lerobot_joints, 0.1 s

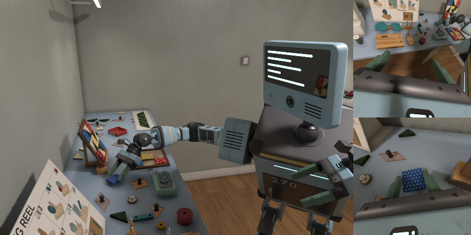R joints -32 53 74 100 -81 43 -27, 361 -715 31, 81 -10 -58, -13 -99 0, 56. L joints 107 28 -34 136 -97 84 29, 391 18 249, 27 -80 -54, -94 -34 3, 110. Torso joints 257. Base. Camera 1061 41 637, -81 -50 -31, -53 85 0
{"right_j1.pos": -31.5, "right_j2.pos": 53.0, "right_j3.pos": 73.5, "right_j4.pos": 100.1, "right_j5.pos": -80.8, "right_j6.pos": 42.8, "right_j7.pos": -27.0, "right_grip.pos": 51, "left_j1.pos": 107.4, "left_j2.pos": 27.9, "left_j3.pos": -33.8, "left_j4.pos": 136.3, "left_j5.pos": -96.7, "left_j6.pos": 84.5, "left_j7.pos": 29.3, "left_grip.pos": 100, "t1.pos": 256.7, "forward.pos": 0.0, "left.pos": 0.0, "turn_left.pos": 0.0}

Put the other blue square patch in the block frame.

{"right_j1.pos": -34.2, "right_j2.pos": 50.5, "right_j3.pos": 78.6, "right_j4.pos": 103.6, "right_j5.pos": -83.3, "right_j6.pos": 44.6, "right_j7.pos": -21.2, "right_grip.pos": 46, "left_j1.pos": 107.4, "left_j2.pos": 27.9, "left_j3.pos": -33.8, "left_j4.pos": 136.4, "left_j5.pos": -96.7, "left_j6.pos": 84.5, "left_j7.pos": 29.3, "left_grip.pos": 100, "t1.pos": 256.7, "forward.pos": -0.1, "left.pos": -0.2, "turn_left.pos": 0.0}
